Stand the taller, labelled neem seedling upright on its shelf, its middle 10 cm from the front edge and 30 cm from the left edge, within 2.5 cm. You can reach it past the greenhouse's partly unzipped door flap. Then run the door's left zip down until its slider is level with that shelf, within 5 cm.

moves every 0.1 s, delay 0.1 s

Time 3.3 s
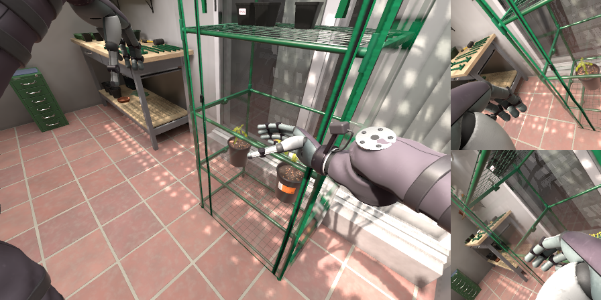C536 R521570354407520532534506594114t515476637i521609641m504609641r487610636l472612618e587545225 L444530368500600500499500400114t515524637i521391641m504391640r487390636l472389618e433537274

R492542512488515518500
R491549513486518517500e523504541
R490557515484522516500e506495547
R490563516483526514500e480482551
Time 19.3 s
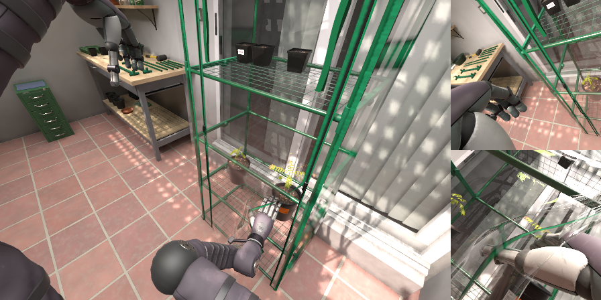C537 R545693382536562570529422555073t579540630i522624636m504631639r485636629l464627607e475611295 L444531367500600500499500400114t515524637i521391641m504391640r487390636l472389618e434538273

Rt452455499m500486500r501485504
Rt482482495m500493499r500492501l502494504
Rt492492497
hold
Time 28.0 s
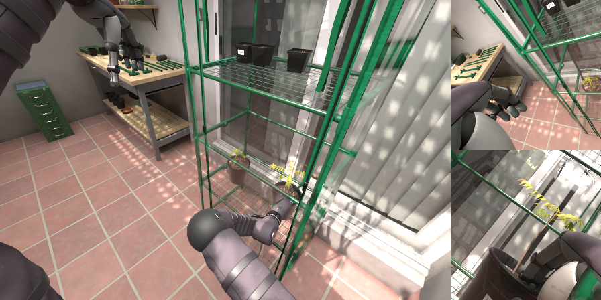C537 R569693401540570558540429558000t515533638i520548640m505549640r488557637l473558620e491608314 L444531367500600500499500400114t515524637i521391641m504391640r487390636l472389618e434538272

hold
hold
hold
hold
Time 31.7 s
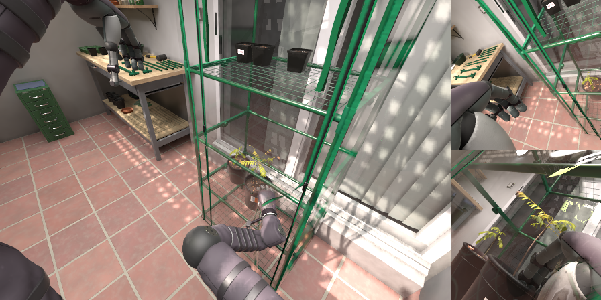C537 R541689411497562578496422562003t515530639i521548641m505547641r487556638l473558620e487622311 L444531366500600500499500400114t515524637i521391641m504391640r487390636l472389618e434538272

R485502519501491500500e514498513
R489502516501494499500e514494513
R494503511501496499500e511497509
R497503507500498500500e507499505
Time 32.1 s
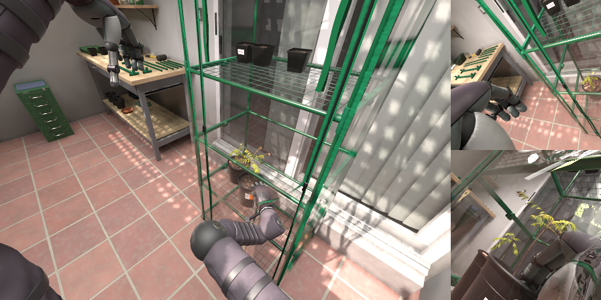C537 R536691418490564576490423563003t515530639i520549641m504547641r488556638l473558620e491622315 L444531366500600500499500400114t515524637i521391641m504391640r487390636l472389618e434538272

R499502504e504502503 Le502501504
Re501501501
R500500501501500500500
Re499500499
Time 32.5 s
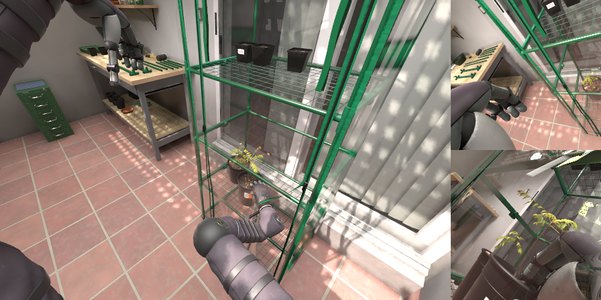C537 R535692420489565575489424564002t515530639i520548641m504546641r488555637l473558620e493622317 L444531366500600500499500400114t515524637i521391641m504391640r487390636l472389618e434538272

hold
hold
hold
R501498499
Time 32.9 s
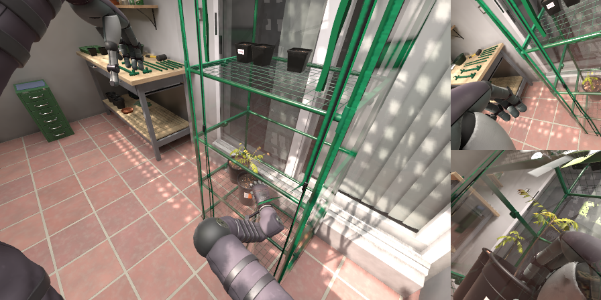C537 R535693420489565575489424564002t515531639i520548641m504546641r488555637l473558620e493622317 L444531367500600500499500400114t515524637i521391641m504391640r487390636l472389618e434538272

Re499500499
hold
hold
hold
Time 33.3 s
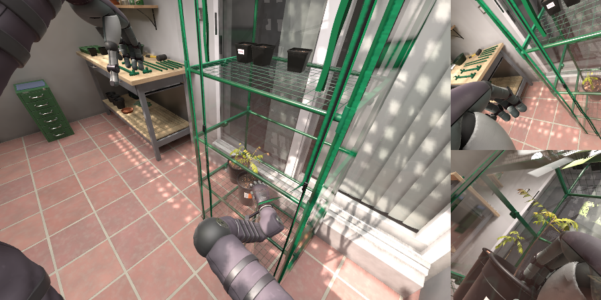C537 R535693420489565575489424564002t515531639i520548641m504546641r488555637l473558620e493622317 L444531367500600500499500400114t515524637i521391641m504391640r487390636l472389618e434538272

hold
hold
hold
hold
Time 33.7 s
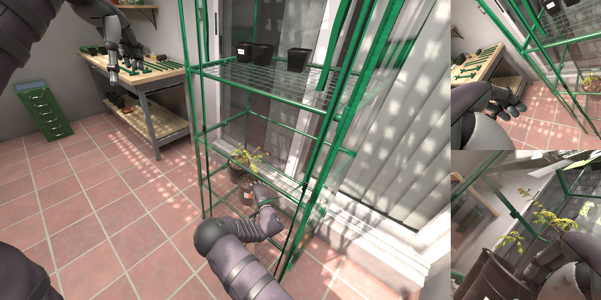C537 R535693420489565575489424564001t515531639i520548641m504546641r488555637l473558620e493622317 L444531367500600500499500400114t515524637i521391641m504391640r487390636l472389618e434538272

hold
hold
hold
hold
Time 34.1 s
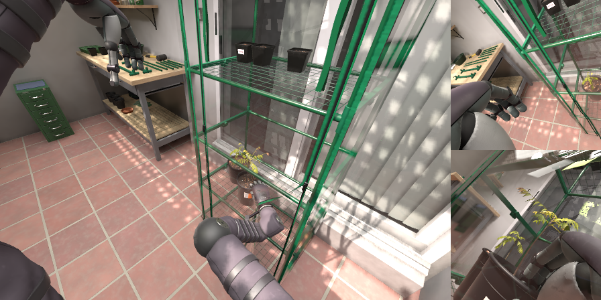C537 R535693420489565575489424564001t515531639i520548641m504547641r488555637l473558620e493622317 L444531367500600500499500400114t515524637i521391641m504391640r487390636l472389618e434538272

hold
Lm500502500
Li498500500m500520499r500512501l500503502
Li496500500m500553482r501549491l498528508
Li495500500m502565459r502571464l501567494
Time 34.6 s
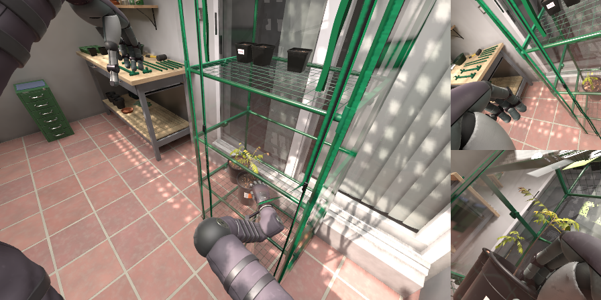C537 R535693420489565575489424564001t515531639i520548641m504547641r488555637l473558620e493622317 L444531367500600500499500400112t515525637i520391641m504405640r488399637l472392620e434538272

Li496500500m503548445r504558438l505575459
Lr502527452l506544439
Lm501505482r502505473l504511455
Lm500501494r500500491l501497482
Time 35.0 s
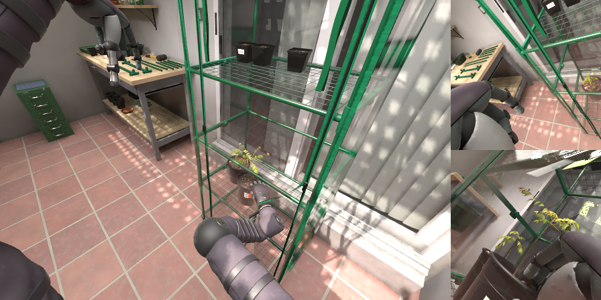C537 R535693420489565575489424564001t515531639i520548641m504547641r488555637l473558620e493622317 L444531367500600500499500400082t515525637i515391641m507465583r491468577l476471573e434538272

Ll501499495
R501496498502500499500 Lr500500498
hold
hold
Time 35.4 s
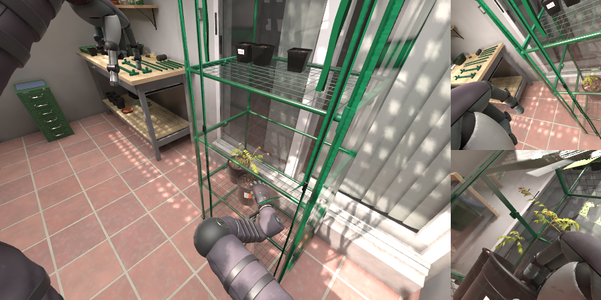C537 R535693420489565575488424564001t515531639i520548641m504547641r488555637l473558620e493622317 L444531367500600500499500400082t515525637i515391641m507465580r491468571l478469563e434538272

R500497499
hold
R501496498502500499500
hold
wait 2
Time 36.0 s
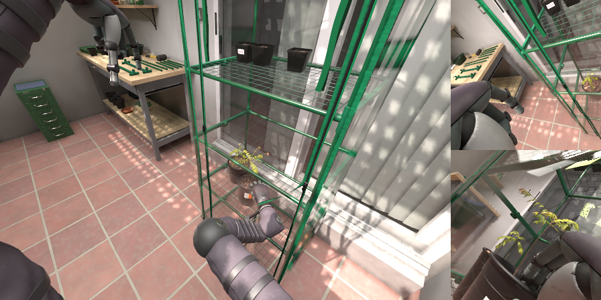C537 R536692419490565575487424564001t515531639i520548641m504547641r488555637l473558620e493622316 L444531367500600500499500400082t515525637i515391641m507465580r491468570l478469563e434538272

hold
R499500501499501503500m500493496r500495497 L502502502501501501500t500495502i500506500
R499501502499501504500t501513496i500497497m500502498r500502499l500507501 L503507506502503501500t500489502i500512500
Rt500489501i501517500m500516500r499517500l500516502 L506516515505505502500t500489502i500512500
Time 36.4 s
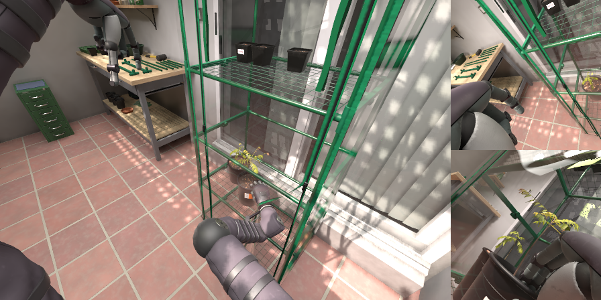C537 R536692419489565575488424564001t515531639i520548641m504546641r487555637l473558620e493622316 L444531367500600500499500400080t515524638i515392641m507465580r491468570l478469563e434538272

R500502500t500475501i501533501m500528501r499523500l500522501 L509525523507507503500t500487500i500512500
Rt500472501i501528501m500524501r501517499l500515500 L511534530509509503500t500488500i500512500
Rt500480499i500517499m500516499r501512499l500511499 L512541535511511503500t500488500i500512500
R501502499t500492499m500509499l500505499 L513546537512511502500t500497500i500503500
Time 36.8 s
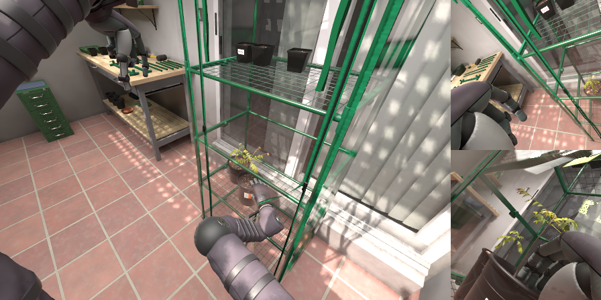C537 R535693420488565575490424565049t515510640i521577642m504572641r487576637l473580621e493621317 L446538374497600506492506401054t515507640i515409641m507465580r491468570l478469563e432538270

Rt500498500 L512548537513511501500t500485500i500515498m500499498r500499497l500499498
Rm500503500r500501500 L512550537514510499500t500496500i500505500m500499500r500500499l500499500
L511550536514510498500t501483500i501518498m500500498r500500498l500499498
L510550536515510497500t500504500i500496501m500500501r500500502l500500501
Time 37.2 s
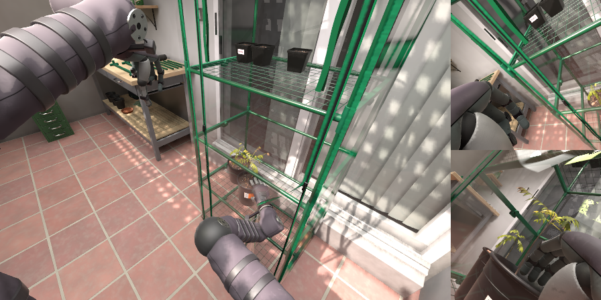C537 R535693420488565575490424565064t515502640i521582640m504581640r487582636l473584620e493622317 L450553387497598519480518404035t515494640i515423640m507465579r491467568l478468562e429538267

L510550536516509496500
L509551536517509494500
L510550536518508493500
L509549536519508492500
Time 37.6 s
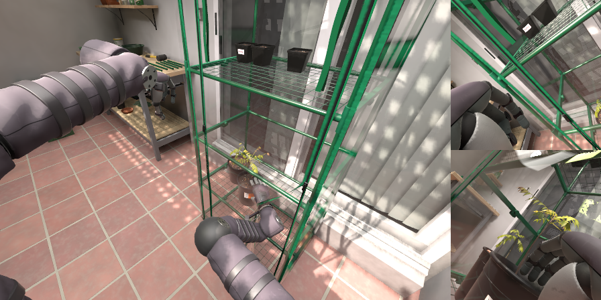C537 R535693420488565575490424565064t515503640i521582640m504581640r488582636l473585620e493622317 L454570400504593535471535411040t515497640i515420641m507465579r491467570l478468563e427538267

L510547535519508492500
L509544532519507492500
L507539530518505492500
L506536528518505492500
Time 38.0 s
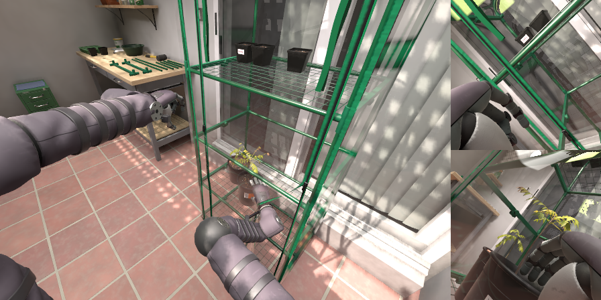C537 R535693420488565575490424565064t515503640i521582640m504581640r488582636l473585620e493622317 L457585413515584552467554423041t515498640i515419641m507465579r491467570l478468563e426540274

L507534528518505491500
L508535528519505490500
L509535527520504489500
R501498498 L509536526521504488500
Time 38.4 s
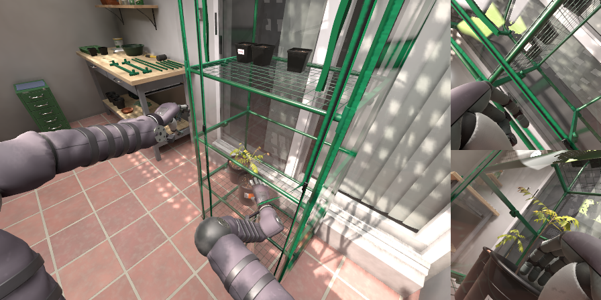C537 R535693420488565575490424565064t515503640i521582640m504581640r488582636l473585620e493622317 L460597423525570567469571437041t515498640i515419641m507465579r491467570l478468563e416549285

R501496496 L509537524521503488500
R502492492 L508536521519502488500
R502490487 L508534518517501489500e487548542
R503488479501501500500 L507528514514500491500
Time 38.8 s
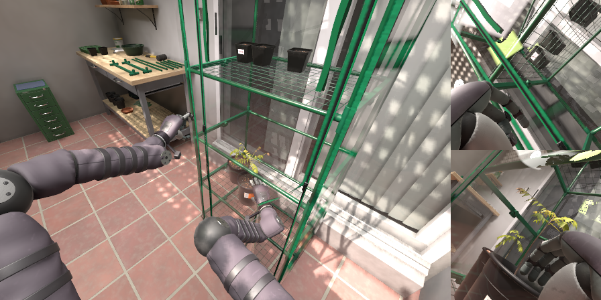C537 R536693419488565575490424565064t515503640i521582640m504581640r488582636l473585620e493621317 L463608432536550579477587456041t515498640i515419641m507465579r491467570l478468563e408563299

R504490471501503500500 L505521510511500493500
R505492462501504500500e484493485 L503513506
R505495454502505500500e482497482 L502506503504500498500
R506498449502506501500e481498481
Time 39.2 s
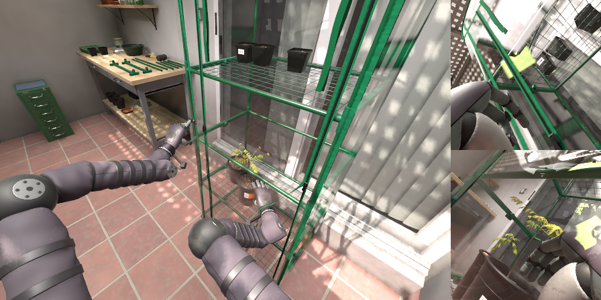C537 R537690411490565576492424564064t515503640i521582640m504581640r488582636l473585620e490618313 L465615437539536585485593468041t515498640i515419641m507465579r491467570l478468563e406574308

R506499447502506501500 L501500499
R507499446502507501500
R507499445502508500500
R507499444502511500500e484492480 L501499499
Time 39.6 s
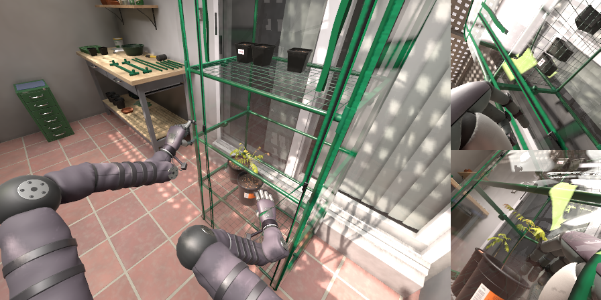C537 R539689394495563578497422563064t515503640i521582640m504581640r488582636l473585620e484617307 L465615437540534585485594469041t515498640i515419641m507465579r491467570l478468563e406576309

R506499444501515500500e483487476
R505499443501519500500
R504499443500522500500
R500498444500524500500
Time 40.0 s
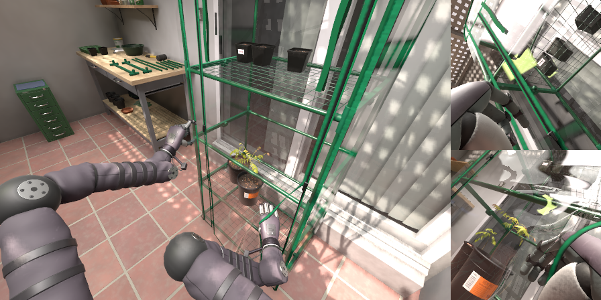C537 R541690376507561579507421561064t515503640i521582640m504581640r488582636l473585620e477615300 L465617437541534585485594470041t515498640i515419641m507465579r491467570l478468563e404577310

R495496446499525500500
R489494451499524500500
R485492456499522500500
R485493465498518500500
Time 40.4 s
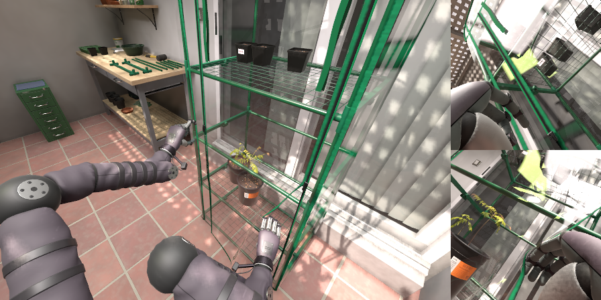C537 R541689358528561574522420556064t515503640i521582640m504581640r488582636l473585620e474603292 L465617437541534585485594470041t515498640i515419641m507465579r491467570l478468563e405577310

R487494474499514501500
R491497484499509501500
hold
R498499497
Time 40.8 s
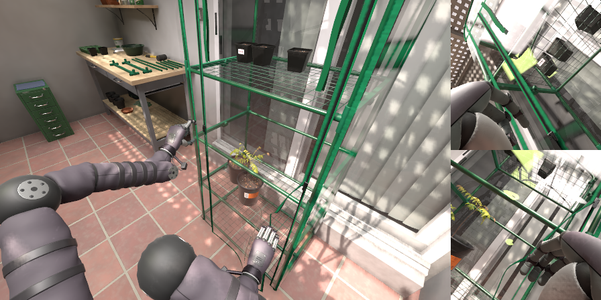C537 R538687348540561568532421552064t515503640i521582640m504581640r488582636l473585620e475593287 L465617437541534585485594470041t515498640i515419641m507465579r491467570l478468563e405577310

hold
hold
hold
hold
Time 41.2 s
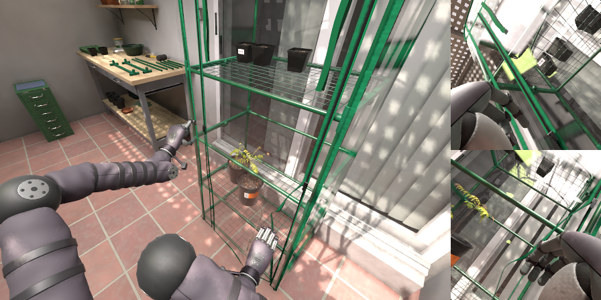C537 R537687348541562567533421552064t515503640i521582640m504581640r488582636l473585620e475592287 L465617437541534585485594469041t515498640i515419641m507465579r491467570l478468563e405577310

L501498499
L502497499
hold
hold
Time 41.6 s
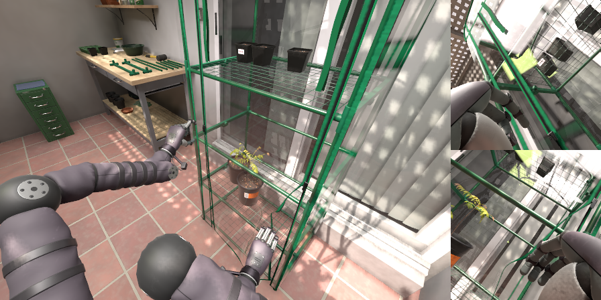C537 R537687348541562567533421552064t515503640i521582640m504581640r488582636l473585620e475592287 L465617437541534585485594469041t515498640i515419641m507465579r491467570l478468563e405577310

hold
hold
hold
hold
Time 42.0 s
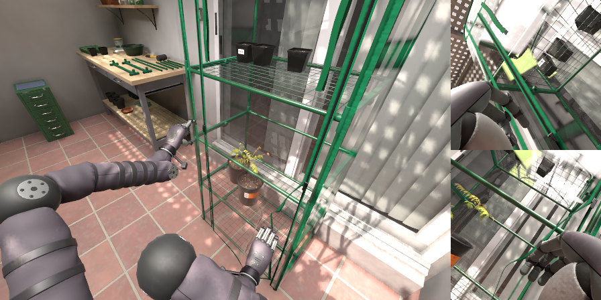C537 R537687348541562567533421552064t515503640i521582640m504581640r488582636l473585620e475592287 L466617437541534585485594469041t515498640i515419641m507465579r491467570l478468563e405577310

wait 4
R501500499501501501500 L502499500
R502500500502502503500 L505499503
R503500501504503506500 L509498507
R504501502506504510500 L512497511
